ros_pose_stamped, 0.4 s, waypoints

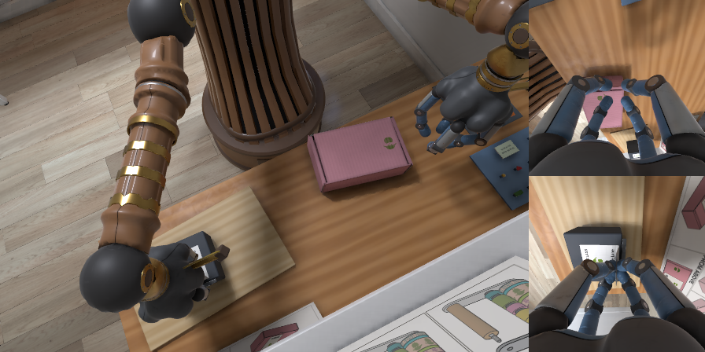R 737 -454 919, 1 0 -100, 69 -72 1, 2, tips 0 -11 179, 11 0 179, 0 11 178, -12 0 178. L 689 163 943, 4 -12 -99, 85 53 -2, 30, tips 0 25 179, 25 0 179, 0 -25 179, -25 0 179. Base. Camera 837 -270 1601, -33 8 -94, 42 91 -7
right_pose: {position: {x: 0.7372, y: -0.4542, z: 0.9188}, orientation: {x: 0.927, y: 0.375, z: 0.004, w: 0.002}}
right_gripper: {position: 0.0023}
right_thumb: {thumb_x: 0.0000, thumb_y: -0.0105, thumb_z: 0.1794}
right_index: {index_x: 0.0113, index_y: 0.0002, index_z: 0.1792}
right_middle: {middle_x: -0.0001, middle_y: 0.0113, middle_z: 0.1782}
right_ring: {ring_x: -0.0116, ring_y: 0.0003, ring_z: 0.1785}
left_pose: {position: {x: 0.6888, y: 0.1634, z: 0.9434}, orientation: {x: 0.483, y: 0.873, z: -0.040, w: 0.048}}
left_gripper: {position: 0.0300}
left_thumb: {thumb_x: 0.0000, thumb_y: 0.0248, thumb_z: 0.1789}
left_index: {index_x: 0.0249, index_y: 0.0002, index_z: 0.1786}
left_middle: {middle_x: -0.0001, middle_y: -0.0248, middle_z: 0.1790}
left_ring: {ring_x: -0.0248, ring_y: -0.0001, ring_z: 0.1787}
base: {forward: 0.0000, left: 0.0000, turn_left: 0.000}

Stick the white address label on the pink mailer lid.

right_pose: {position: {x: 0.7190, y: -0.4544, z: 0.9405}, orientation: {x: 0.926, y: 0.374, z: 0.054, w: 0.023}}
right_gripper: {position: 0.0000}
right_thumb: {thumb_x: 0.0000, thumb_y: -0.0018, thumb_z: 0.1747}
right_index: {index_x: -0.0016, index_y: -0.0007, index_z: 0.1711}
right_middle: {middle_x: -0.0001, middle_y: 0.0003, middle_z: 0.1722}
right_ring: {ring_x: -0.0006, ring_y: 0.0003, ring_z: 0.1725}
left_pose: {position: {x: 0.6885, y: 0.1632, z: 0.9436}, orientation: {x: 0.483, y: 0.873, z: -0.040, w: 0.048}}
left_gripper: {position: 0.0298}
left_thumb: {thumb_x: 0.0000, thumb_y: 0.0248, thumb_z: 0.1785}
left_index: {index_x: 0.0250, index_y: 0.0001, index_z: 0.1785}
left_middle: {middle_x: 0.0000, middle_y: -0.0250, middle_z: 0.1787}
left_ring: {ring_x: -0.0254, ring_y: 0.0000, ring_z: 0.1786}
base: {forward: 0.0001, left: 0.0000, turn_left: 0.000}
